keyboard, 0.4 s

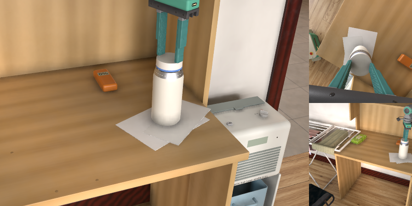R 62 475 1053, 0 100 0, -73 0 68, 52. Camera 683, 2 51 86, 100 -4 0

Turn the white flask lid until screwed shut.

> f1 e48
